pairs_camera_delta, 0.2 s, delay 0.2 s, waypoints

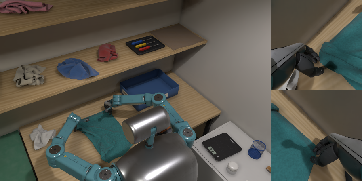R -197 159 1797, -4 76 65, -54 -57 62, 17, tips 16 31 124, 21 63 125, 4 63 125. L -423 256 1668, -4 75 66, 53 57 -63, 27, tips 15 -26 124, 22 -68 125, 4 -68 125. Base. Camera 1311, 4 -76 -65

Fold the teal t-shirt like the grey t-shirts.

R: position x=+0 y=+3 z=+3 rotation rx=-0.1 ry=+0.2 rz=-0.1 grip=+2 thumb thumb_x=+0 thumb_y=-1 thumb_z=+0 index index_x=+0 index_y=+1 index_z=+0 middle middle_x=+0 middle_y=+0 middle_z=+0 | L: position x=-16 y=+4 z=-2 rotation rx=-0.3 ry=-0.6 rz=-0.7 grip=+1 thumb thumb_x=+0 thumb_y=+0 thumb_z=+0 index index_x=+0 index_y=-1 index_z=+0 middle middle_x=+0 middle_y=+0 middle_z=+0 | base forward=+0 left=+0 turn_left=+0.0
